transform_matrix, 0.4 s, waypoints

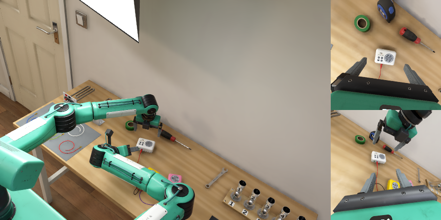R 649 55 149, 85 -5 -53, 32 -74 59, 60. L 817 84 124, 15 6 -99, 39 -92 0, 110. Camera -81 -498 1213, 66 37 -66, 57 -81 13
right matrix: 0.422 0.318 0.849 0.649 0.665 -0.745 -0.052 0.055 0.615 0.587 -0.526 0.149; gripper: 0.060
left matrix: 0.909 0.388 0.152 0.817 0.383 -0.921 0.064 0.084 0.164 0.000 -0.986 0.124; gripper: 0.110

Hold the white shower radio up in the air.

right matrix: 0.420 0.312 0.852 0.648 0.657 -0.752 -0.048 0.055 0.626 0.580 -0.521 0.149
left matrix: 0.909 0.389 0.149 0.818 0.385 -0.921 0.058 0.084 0.160 0.004 -0.987 0.127
